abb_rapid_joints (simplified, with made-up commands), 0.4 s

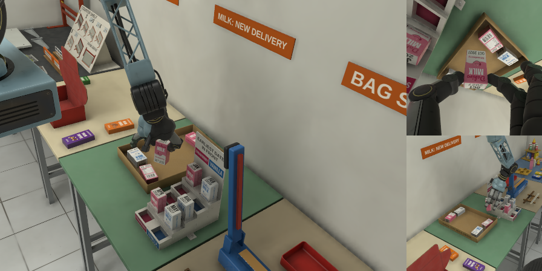R joints -40 77 -35 128 -36 -60 -49, 569 84 196, 38 25 -89, -48 88 4, 41, tips 0 -31 176, 30 95 176, 0 34 178, -30 98 175. Torso joints 892. Camera -39 -698 925, 59 57 -57, 73 -67 8
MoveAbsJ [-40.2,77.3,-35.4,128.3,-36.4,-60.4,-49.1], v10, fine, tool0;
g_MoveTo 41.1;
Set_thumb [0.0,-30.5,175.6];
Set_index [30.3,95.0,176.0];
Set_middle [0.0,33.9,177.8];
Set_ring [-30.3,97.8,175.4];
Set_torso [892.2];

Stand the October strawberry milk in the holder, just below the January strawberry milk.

MoveAbsJ [-37.1,81.0,-32.3,135.5,-18.0,-71.5,-50.9], v200, fine, tool0;
g_MoveTo 26.6;
Set_thumb [0.0,-22.8,173.5];
Set_index [30.3,94.6,176.2];
Set_middle [0.0,21.6,174.8];
Set_ring [-30.3,97.5,175.6];
